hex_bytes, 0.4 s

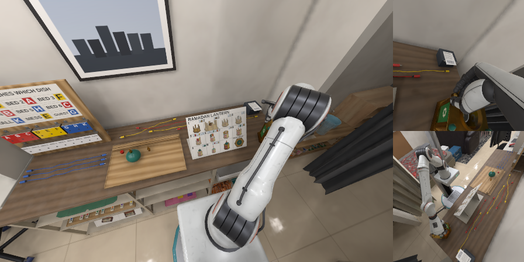R 515 648 697, 0 100 1, 43 -1 90, 8, tips 26 50 177, 29 84 178, 7 75 177, -14 59 88, -31 59 79. Base. Head -15 48. Camera 1597, 0 74 67, 100 0 0

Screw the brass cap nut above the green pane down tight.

800800800800800800E5880B6E38498288B78327B187682E800800800800800800800800800800800
